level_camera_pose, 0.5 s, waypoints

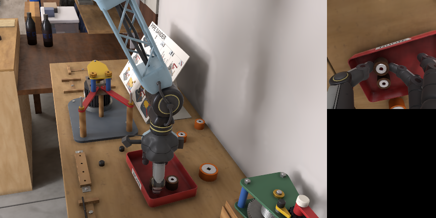R 31 697 774, 0 100 -1, -5 0 100, 31, tips 0 -29 175, 30 94 177, 0 25 178, -30 95 176. Camera 1572, 4 51 86, 100 -7 0
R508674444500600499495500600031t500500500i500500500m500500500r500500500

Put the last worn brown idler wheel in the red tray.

R508676444500600500495500600017t500505499m500492498
